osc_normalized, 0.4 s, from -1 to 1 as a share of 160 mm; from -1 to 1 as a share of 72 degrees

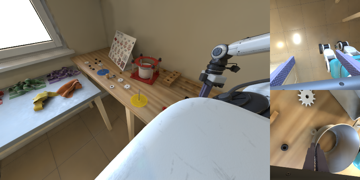R 93 -543 73, -16 26 -95, -48 82 30, 4. L 257 271 308, 0 0 -100, 0 -100 0, 128. Base. Head -46 43. Camera 128 -59 466, 51 -52 -68, -72 -70 0

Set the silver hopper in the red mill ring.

[0.062, -0.005, 0.220, -0.001, 0.001, 0.168, 1.00, 0.000, 0.000, 0.000, 0.000, 0.000, 0.000, -1.00, 0.000, 0.000, 0.000, 0.000, 0.000]
